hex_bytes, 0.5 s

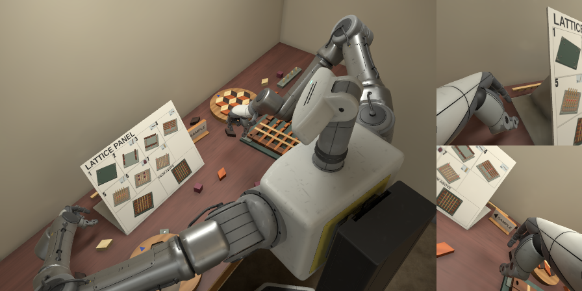R 56 1042 1098, -4 100 3, -79 -5 61, 25, tips 14 22 134, 17 79 135, 7 47 80, -11 43 71. L -462 1096 741, 48 72 50, 70 2 -71, 21, tips 14 -24 134, 17 -77 136, 7 -47 80, -10 -44 71. Base. Camera 1966, -1 71 70, 100 2 0

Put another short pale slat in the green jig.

800800800800800800C308008008008008008008008008008008008008514139B092F8286E5CB7800800800800800800800800800800800800800800800
